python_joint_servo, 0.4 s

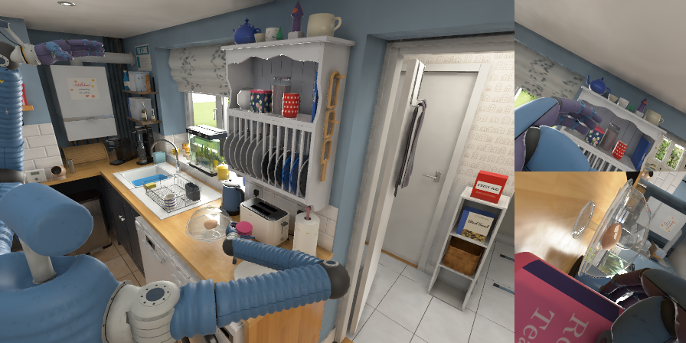R joints 88 75 -105 128 -7 -51 20, 711 -427 138, 77 -56 -30, 60 80 5, 99, tips 16 -30 135, 24 84 143, 7 83 144, -11 79 136. L joints 110 31 -26 95 -89 67 -87, 458 79 994, -14 -98 -11, -94 17 -31, 116, tips 15 27 139, 23 -111 142, 6 -111 142, -11 -111 137. Torso joints 423. Camera -446 -518 935, 93 2 -36, 3 -100 2
right.servo_j([1.532, 1.307, -1.826, 2.231, -0.123, -0.890, 0.350])
right.gripper.move(0.099)
right.move_thumb(0.016, -0.030, 0.135)
right.move_index(0.024, 0.084, 0.143)
right.move_middle(0.007, 0.083, 0.144)
right.move_ring(-0.011, 0.079, 0.136)
left.servo_j([1.913, 0.541, -0.446, 1.666, -1.545, 1.169, -1.527])
left.gripper.move(0.116)
left.move_thumb(0.015, 0.027, 0.139)
left.move_index(0.023, -0.111, 0.142)
left.move_middle(0.006, -0.111, 0.142)
left.move_ring(-0.011, -0.111, 0.137)
torso.move(0.423)

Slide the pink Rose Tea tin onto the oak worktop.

right.servo_j([1.522, 1.305, -1.826, 2.227, -0.134, -0.889, 0.357])
right.gripper.move(0.084)
right.move_thumb(0.015, -0.020, 0.139)
right.move_index(0.024, 0.076, 0.142)
right.move_middle(0.007, 0.079, 0.142)
right.move_ring(-0.010, 0.074, 0.135)
